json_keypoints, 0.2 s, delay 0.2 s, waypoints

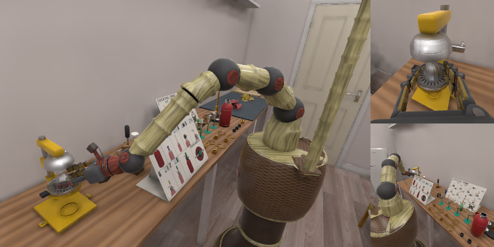R 895 383 168, 90 -5 -42, -5 -100 0, 65. Base. Camera 442 913 652, 7 -92 -39, -99 -10 7
{"arm": {"points": [786.2, 388.8, 218.7, 896.8, 425.8, 167.7, 892.7, 341.0, 168.0]}, "base": [0.0, 0.0, 0.000]}

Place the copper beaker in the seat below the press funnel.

{"arm": {"points": [721.5, 375.3, 238.4, 832.7, 415.9, 188.0, 828.2, 323.1, 188.9]}, "base": [-0.1, -0.6, 0.001]}
